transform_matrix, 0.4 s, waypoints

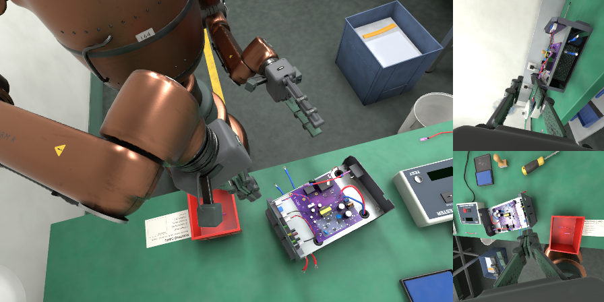R 624 209 247, 8 28 -96, 22 -94 -26, 0. L 471 392 149, 97 24 -1, -1 0 -100, 30. Camera 771 214 713, -46 -6 -89, 20 96 -17
right matrix: 0.971 0.224 0.077 0.624 0.195 -0.940 0.280 0.209 0.135 -0.257 -0.957 0.247; gripper: 0.000
left matrix: 0.239 -0.011 0.971 0.471 -0.971 0.001 0.239 0.392 -0.004 -1.000 -0.010 0.149; gripper: 0.030

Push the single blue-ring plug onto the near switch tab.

done
